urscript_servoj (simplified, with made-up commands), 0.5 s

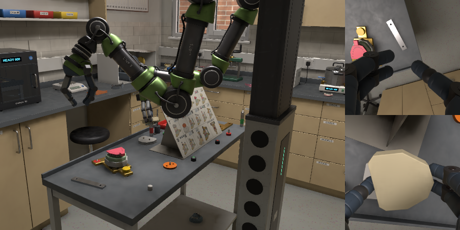R joints -26 17 80 -22 -108 -101, 467 -19 128, -37 19 -91, -39 86 34, 64, tips 0 -41 145, 12 40 146, -12 40 147. L joints 32 5 133 -22 -102 -158, 389 465 330, -1 0 -100, 41 91 0, 22, tips 0 20 145, 12 -19 146, -12 -19 147. Torso joints 837. Base. Camera -406 1130 590, 52 -80 -29, -84 -55 2
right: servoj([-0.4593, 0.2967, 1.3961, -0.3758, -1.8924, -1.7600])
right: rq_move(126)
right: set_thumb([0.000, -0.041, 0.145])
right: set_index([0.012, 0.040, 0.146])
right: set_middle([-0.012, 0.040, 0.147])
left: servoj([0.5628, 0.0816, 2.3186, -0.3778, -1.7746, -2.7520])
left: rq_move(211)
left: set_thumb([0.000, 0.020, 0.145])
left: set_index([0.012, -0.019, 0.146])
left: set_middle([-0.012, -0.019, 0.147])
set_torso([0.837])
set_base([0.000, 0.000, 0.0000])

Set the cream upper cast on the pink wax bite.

right: servoj([-0.4508, 0.2876, 1.4106, -0.3746, -1.8926, -1.7687])
right: rq_move(156)
right: set_thumb([0.000, -0.029, 0.144])
right: set_index([0.012, 0.030, 0.145])
right: set_middle([-0.012, 0.030, 0.146])
left: servoj([0.5500, 0.0756, 2.3334, -0.3882, -1.7830, -2.7482])
left: set_index([0.012, -0.018, 0.147])
set_base([0.015, 0.082, 0.0013])
